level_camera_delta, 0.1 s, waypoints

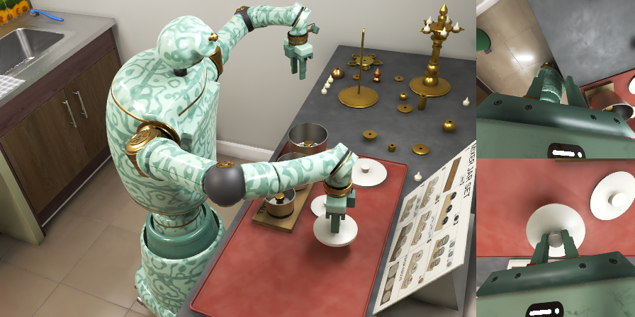R 169 967 881, 0 100 -1, 21 1 98, 26. L 134 883 1523, 0 100 1, 47 0 -88, 40. Base. Camera 1061, -6 63 77, 100 9 0

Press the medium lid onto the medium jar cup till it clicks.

R475469570500500501490 L500500499499500500500 B500500500
